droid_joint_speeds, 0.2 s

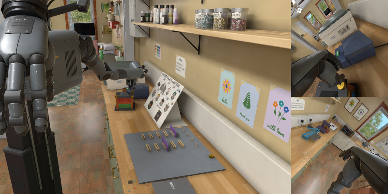R joints 61 114 -43 97 -100 91 -117, 478 -500 530, -1 0 -100, 50 -87 0, 96, tips 17 -13 122, 29 106 123, 6 107 125, -18 107 121. L joints -9 47 50 45 -1 -71 78, 62 878 126, 0 1 -100, 71 -71 -1, 20, tips 18 -32 122, 25 -68 124, 6 -68 125, -13 -40 66. Torso joints 848. Base. Camera 740 -763 660, -31 89 -32, 94 33 0

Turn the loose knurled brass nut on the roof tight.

[0.00, -0.01, 0.00, -0.01, 0.00, -0.01, -0.01, 0.00, 0.000, 0.000, 0.000, 0.000, 0.000, 0.000, 0.000, 0.000, 0.000, 0.000, 0.000, 0.000, -0.09, -0.21, 0.05, 0.40, -0.08, -0.19, 0.04, 0.71, -0.002, 0.014, 0.003, 0.000, 0.000, 0.000, 0.000, 0.000, 0.000, 0.000, 0.000, 0.000, 0.000, 0.000, 0.000, 0.00]
